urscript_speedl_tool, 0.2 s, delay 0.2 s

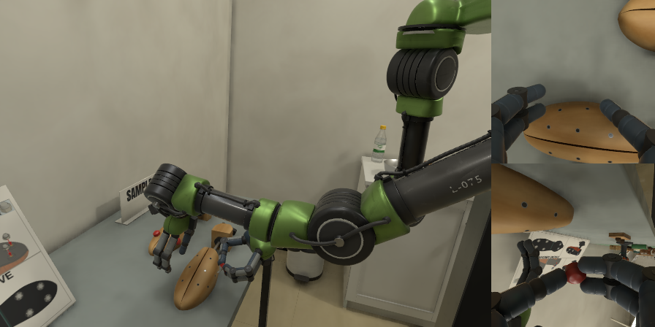R -34 456 595, -80 35 -49, 57 16 -81, 10, tips 0 -14 129, 12 13 130, -12 14 130. L -156 473 654, -17 98 4, 39 2 92, 59, tips 0 38 146, 12 -38 147, -12 -37 146. Base. Camera 543, 2 32 95, 100 -5 0

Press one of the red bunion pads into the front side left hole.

speedl(in_tool([0.008, 0.005, 0.009, 0.00, 0.36, -0.64]), a=5) # right
rq_move(255) # right
set_thumb([0.000, 0.000, 0.000]) # right
set_index([0.000, 0.000, 0.000]) # right
set_middle([0.000, 0.000, 0.000]) # right
speedl(in_tool([0.000, 0.000, 0.000, 0.00, 0.00, 0.00]), a=5) # left
rq_move(136) # left
set_thumb([0.000, 0.000, 0.000]) # left
set_index([0.000, 0.000, 0.000]) # left
set_middle([0.000, 0.000, 0.000]) # left
set_base([0.000, 0.000, 0.00])
